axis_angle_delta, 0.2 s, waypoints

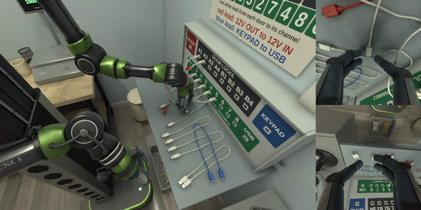R 251 -258 167, 36 8 -93, -20 98 0, 23, tips 0 -21 145, 12 19 146, -12 20 147. L 528 14 48, 4 -17 -98, 89 46 -4, 24, tips 0 21 145, 12 -20 147, -12 -20 146. Base. Camera 267 -428 657, 16 62 -76, 95 -30 -5

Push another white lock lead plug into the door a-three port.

right position: 0.0 0.0 0.0; gripper: 2.3; thumb: 0.0 0.1 0.0; index: 0.0 0.0 0.0; middle: 0.0 0.0 0.0
left position: -0.1 0.0 -1.2; rotation: -0.24 -0.97 0.00 0.7; gripper: 1.9; thumb: 0.0 -0.2 0.0; index: 0.0 0.4 -0.1; middle: 0.0 0.2 0.0
base: 0.0 0.0 0.0
